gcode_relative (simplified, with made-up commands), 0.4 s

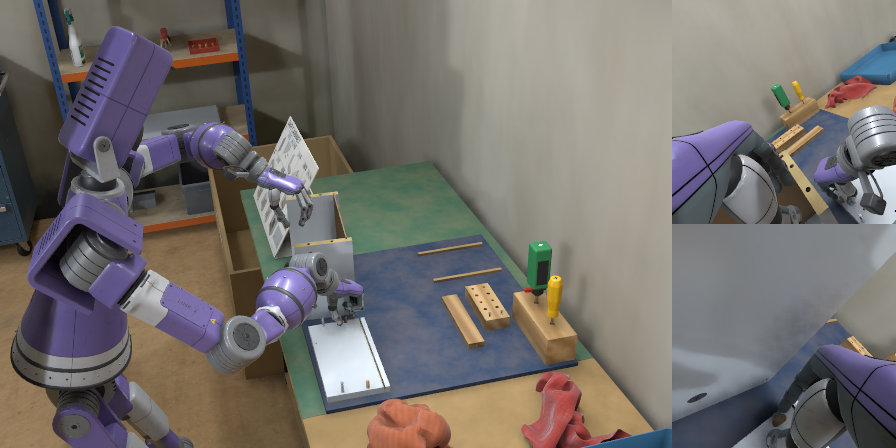R 531 34 883, 0 -2 -100, 88 47 -1, 11, tips 15 29 124, 15 65 126, 6 44 74, -10 40 66. L 438 125 1120, 11 -17 -98, -96 25 -15, 22, tips 15 -29 124, 21 -65 125, 4 -65 125, -12 -66 121. Base. Camera 275 -1463 1999, 14 86 -49, 98 -20 -6

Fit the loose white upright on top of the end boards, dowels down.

T1 G91 G1 X0.0 Y0.0 Z0.0 A0.0 B0.0 C0.0 S0.0
T1 M100 (thumb) 0.1 3.6 0.0
T1 M100 (index) 0.5 -6.3 0.2
T2 G91 G1 X0.0 Y0.0 Z0.0 A0.0 B0.0 C0.0 S22.0
